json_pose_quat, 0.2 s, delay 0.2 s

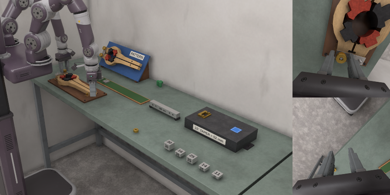R 208 -432 193, -1 1 -100, 61 79 0, 38. L 413 217 68, -2 -1 -100, -99 -11 2, 37. Base. Camera -688 -1811 961, 60 66 -44, 74 -67 0
{"right": {"position": [0.208, -0.432, 0.193], "rotation": [0.004, -0.325, -0.946, -0.001], "gripper": 0.038}, "left": {"position": [0.413, 0.217, 0.068], "rotation": [0.008, 0.745, -0.667, -0.004], "gripper": 0.037}, "base": [0.000, 0.000, 0.000]}

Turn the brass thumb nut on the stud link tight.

{"right": {"position": [0.208, -0.433, 0.193]}, "left": {"rotation": [0.007, 0.946, -0.323, -0.005]}}
